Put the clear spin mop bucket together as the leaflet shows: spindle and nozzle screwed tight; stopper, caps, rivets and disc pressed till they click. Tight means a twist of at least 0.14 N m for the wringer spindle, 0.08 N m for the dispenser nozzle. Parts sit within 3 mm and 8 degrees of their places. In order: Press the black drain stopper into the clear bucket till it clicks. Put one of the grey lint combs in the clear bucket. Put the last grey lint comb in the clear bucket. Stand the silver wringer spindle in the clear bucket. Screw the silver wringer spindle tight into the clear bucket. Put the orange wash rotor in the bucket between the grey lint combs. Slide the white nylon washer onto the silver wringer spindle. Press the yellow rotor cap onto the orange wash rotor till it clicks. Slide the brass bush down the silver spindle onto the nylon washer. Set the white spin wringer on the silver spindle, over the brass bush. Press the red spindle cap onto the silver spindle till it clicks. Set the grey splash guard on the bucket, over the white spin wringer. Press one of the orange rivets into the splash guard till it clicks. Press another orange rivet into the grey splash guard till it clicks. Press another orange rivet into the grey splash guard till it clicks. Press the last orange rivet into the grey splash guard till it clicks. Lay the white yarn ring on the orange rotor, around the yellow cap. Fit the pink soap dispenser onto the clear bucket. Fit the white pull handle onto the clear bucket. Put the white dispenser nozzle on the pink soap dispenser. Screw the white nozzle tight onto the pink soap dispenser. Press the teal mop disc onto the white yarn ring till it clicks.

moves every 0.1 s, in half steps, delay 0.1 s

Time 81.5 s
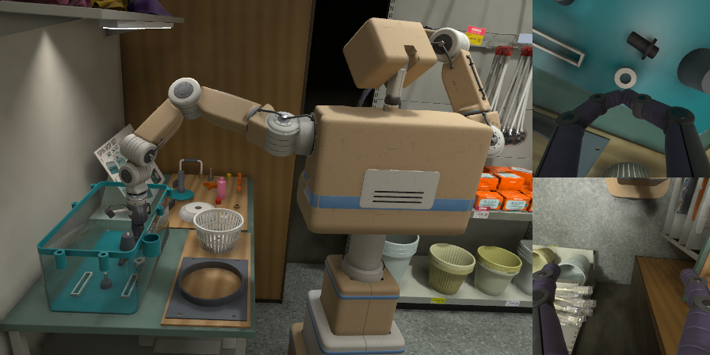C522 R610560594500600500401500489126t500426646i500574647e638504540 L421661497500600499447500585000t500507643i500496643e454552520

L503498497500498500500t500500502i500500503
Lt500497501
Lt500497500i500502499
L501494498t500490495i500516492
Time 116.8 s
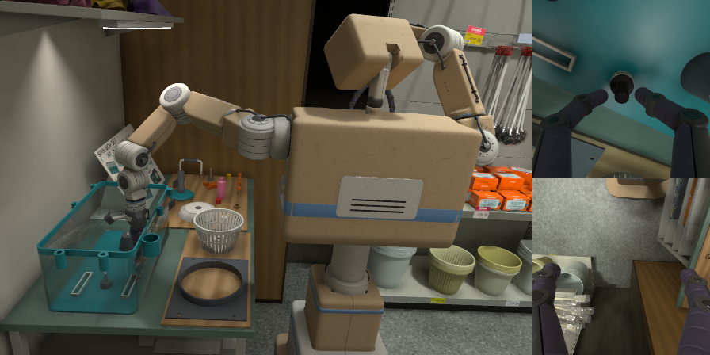C522 R599560577500600500400500494126t500426646i500574647e624504522 L420666498501600499446501584028t500523646i500478647e448557524

L501462498
L503476497
hold
hold
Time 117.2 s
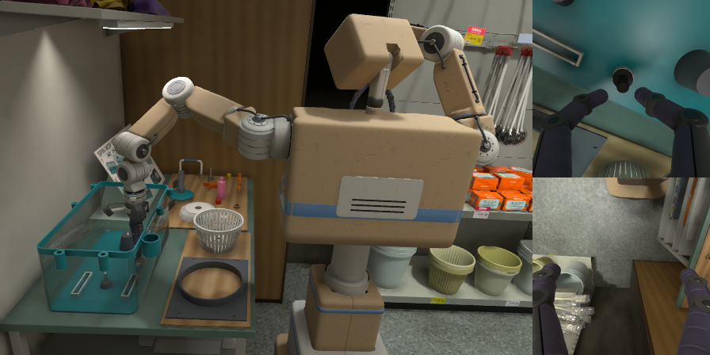C522 R599560577500600500400500494126t500426646i500574647e624504522 L420660498501600499446502584028t500523646i500478647e449552524

hold
L503466500501520498500t500512500i500488500
L503434500503542497500t500524500i500476500
L503414503501558496500t500533500i500466500
L502410507502566494500t500527500i500471500
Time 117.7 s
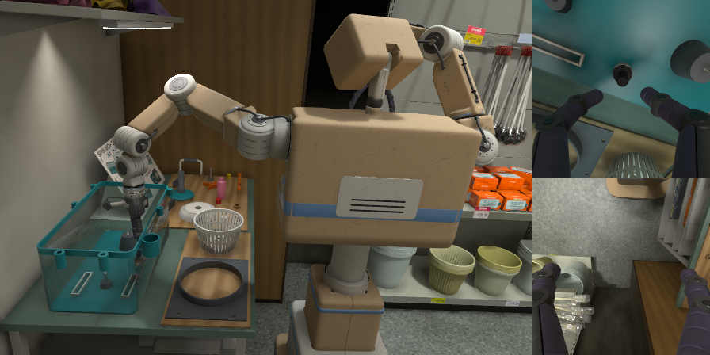C522 R599560577500600500400500494126t500426646i500574647e624504522 L420654498502600500458501591049t500534646i500468647e451549525

L501410514501570493500
L501414521501570493500i500493499
L502420533499570492500
L501426543499570492500e531464510
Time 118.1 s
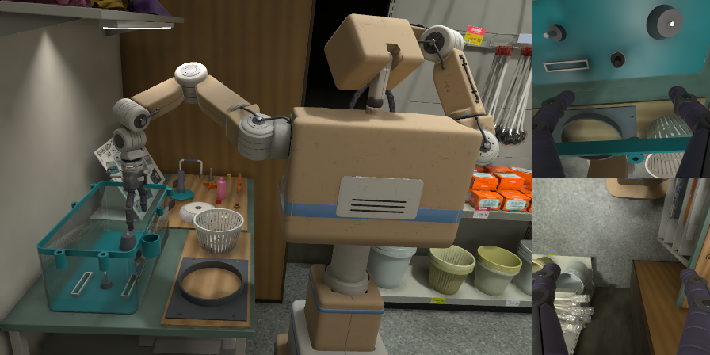C522 R599560576500600500400500494126t500426646i500574647e624504522 L420638501505600498500502600103t500560647i500441647e457541528

L504434555498570493500e533456504
L504444565498570493500e533464507
L505458576497570495500e528484513
L502472582495570493500e522490511
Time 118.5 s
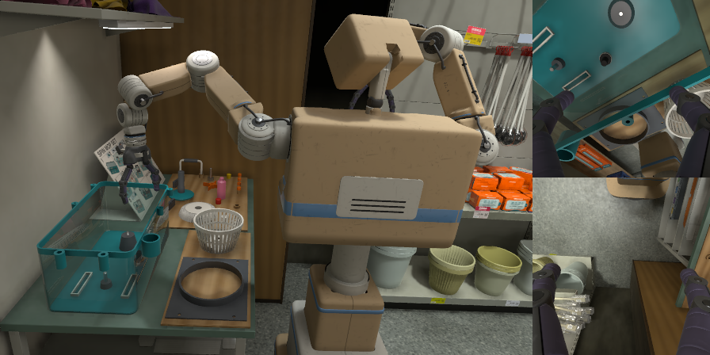C522 R599560576500600500400500494126t500426646i500574647e624504522 L420622513508599493555501583104t500561646i500440647e464533531

L503484585495568496500e517500511
L503492588495570496500
L504500586495570496500
L505504585495568496500
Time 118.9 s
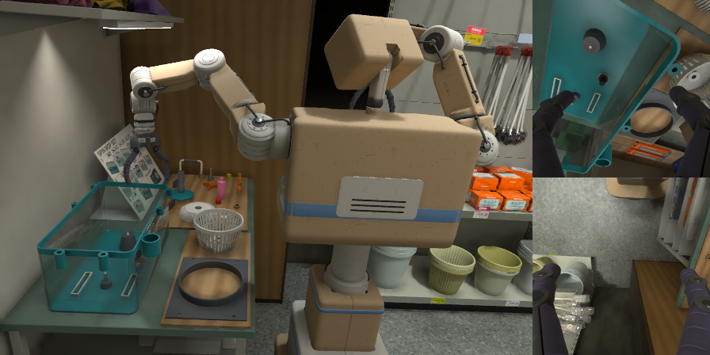C522 R599560577500600500400500494126t500426646i500574647e624504522 L420619531506599484589502545104t500561646i500440647e469533534

L505508585496568499500e501524514
L505510585496570499500e501524511
L505510585496570502500
L504514583496570502500
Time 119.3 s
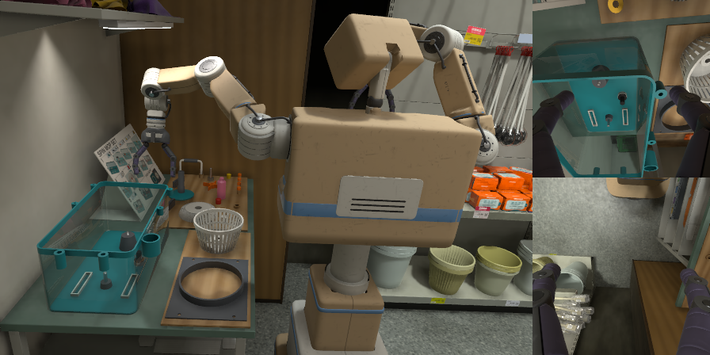C522 R599560577500600500400500494126t500426646i500574647e625503522 L420621550499598478600500495104t500561646i500440647e469538537

L505520582496570502500
L505526579496570502500
L506532575497568503500
L504538571499568504500
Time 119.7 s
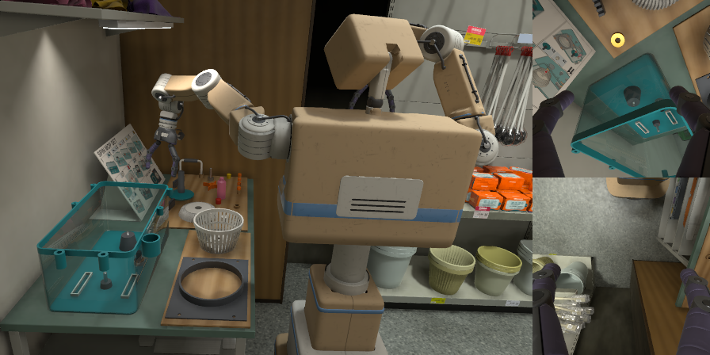C522 R599560577500600500400500494126t500426646i500574647e624504522 L420626568486597478584500446104t500561646i500440647e467549539

L505550563498570506500
L506556556498568506500
L505568548498570506500
L502574538499570507500e507562504
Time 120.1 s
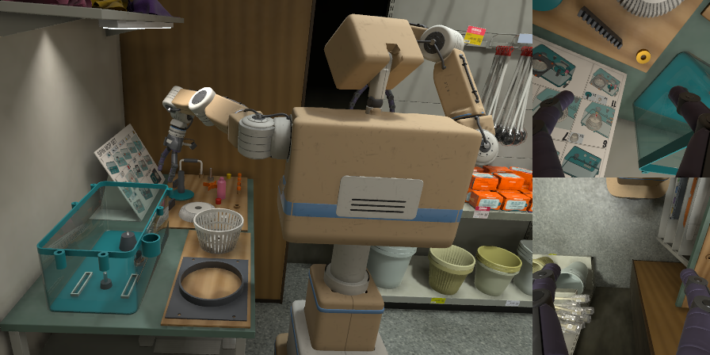C522 R599560577500600500400500494126t500426646i500574647e625504522 L420634581475595484554500416105t500561646i500440647e465562540

L500580526502572507500e518552507
L503580515502568507500e528548510
L505576504502556504500e543548517
L506562499500540503500e547542515
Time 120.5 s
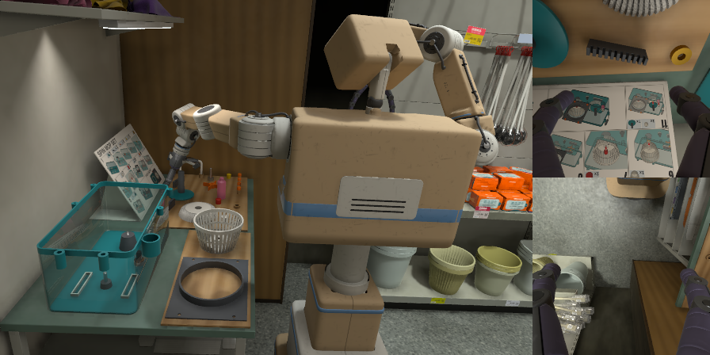C522 R599560577500600500400500494126t500426646i500574647e624504522 L419651590466594498505500400105t500561646i500440647e468574542

L503530497502522501500e526526506
L502508494e506512499
Le497502497
L502496494502500501500
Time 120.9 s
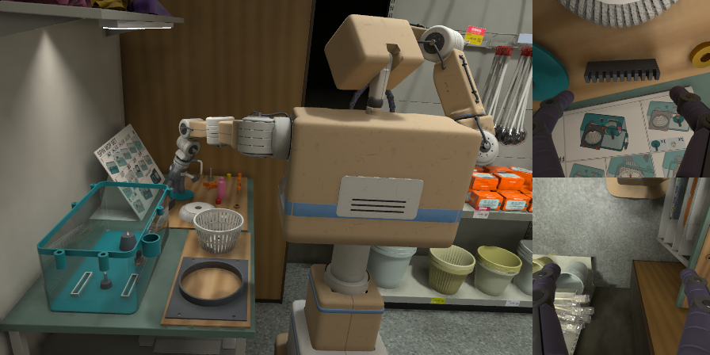C522 R599560577500600500400500494126t500426646i500574647e624504522 L420662591465594507479500402105t500561646i500440647e475580544

hold
L505496494
L505494494
hold
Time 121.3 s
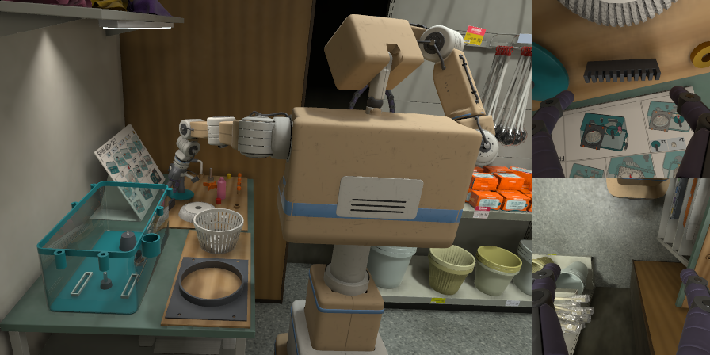C522 R599560577500600500400500494126t500426646i500574647e624504522 L420662591465593507479500402105t500561646i500440647e476580544

L505496494
L509506492
L512518489
L510528490
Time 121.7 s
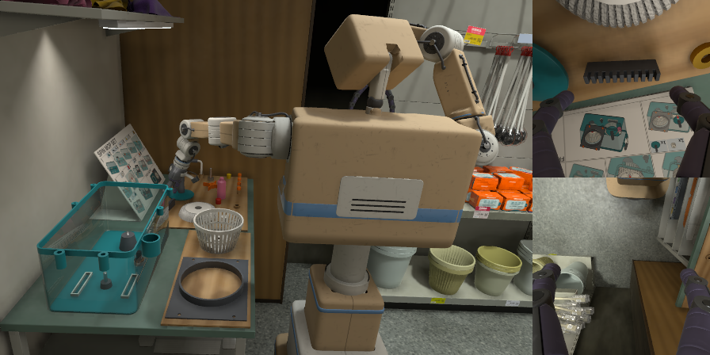C522 R599560577500600500400500494126t500426646i500574647e624504522 L420663591465593507479500402105t500561646i500440647e477580545

L506532492500498500500
L502524494
L501512496
L504502495
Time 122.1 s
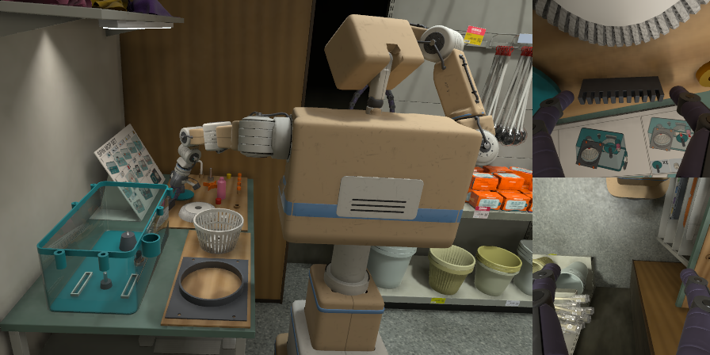C522 R599560577500600500400500494126t500426646i500574647e624504522 L421670590465593507480500402105t500561646i500440647e472584542

hold
hold
hold
hold
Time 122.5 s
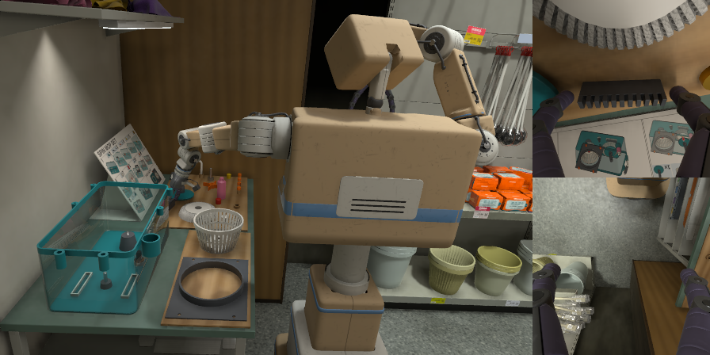C522 R599560577500600500400500494126t500426646i500574647e624504522 L421671591465593507480500402105t500561646i500440647e471585540

hold
Lt500494500i500505500
hold
Li500505500
Li500505500
Li500505500
Lt500499500i500505500
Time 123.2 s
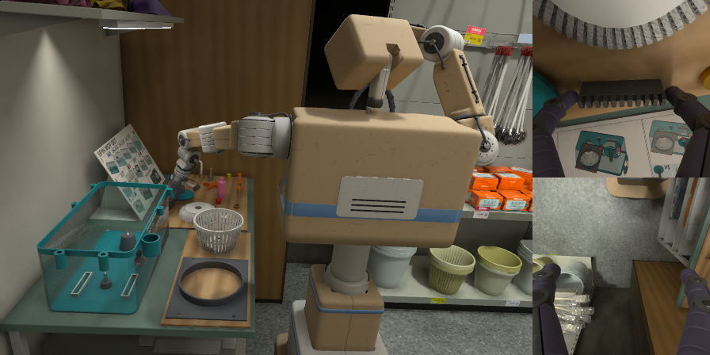C522 R599560577500600500400500494126t500426646i500574647e624504522 L421671591465593507480500402094t500555646i500445646e471585540

Lt500497499i500506500
Lt500496499i500506500
Lt500499500i500502500
Lt500496501i500508501
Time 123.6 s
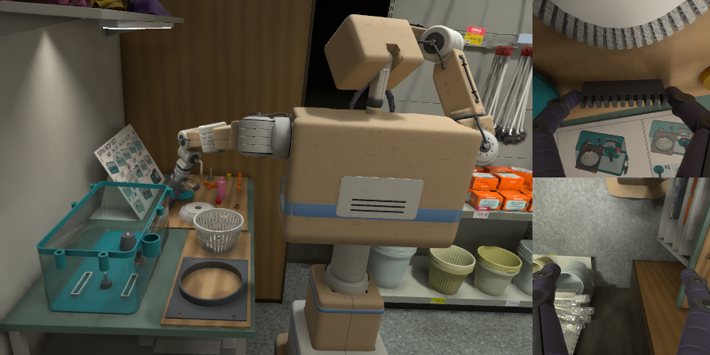C522 R599560577500600500400500494126t500426646i500574647e624504522 L421671591465593507480500402088t500554646i500450646e471585540

Lt500491501i500515500
Lt500488500i500518499
L504478493500494500500t500488500e500490503
L505450494500486500500t500486500i500519499e505474509
